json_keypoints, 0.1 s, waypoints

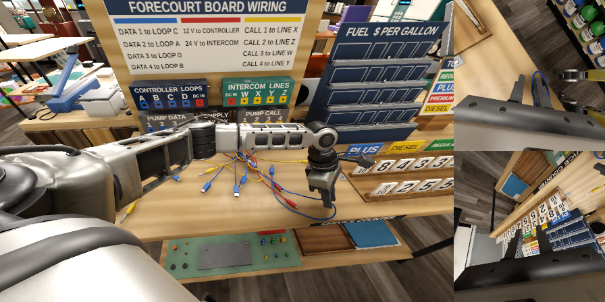R 445 -330 241, 64 0 -77, 0 100 0, 27. L 478 -77 45, -8 -46 -88, -99 16 0, 20. Base. Head 32 43. Camera 111 43 472, 62 38 -68, 52 -85 0
{"right": {"points": [367.9, -329.8, 333.4, 444.8, -353.7, 241.3, 444.9, -306.2, 241.3]}, "left": {"points": [487.4, -21.3, 150.7, 458.3, -73.4, 44.7, 498.2, -79.9, 44.6]}, "base": [0.0, 0.0, 0.000], "head": [0.551, 0.750]}

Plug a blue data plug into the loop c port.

{"right": {"points": [368.2, -330.3, 333.5, 445.0, -354.2, 241.3, 445.1, -306.7, 241.3]}, "left": {"points": [488.4, -14.3, 168.4, 459.1, -67.6, 63.0, 499.0, -74.2, 62.9]}, "head": [0.549, 0.750]}
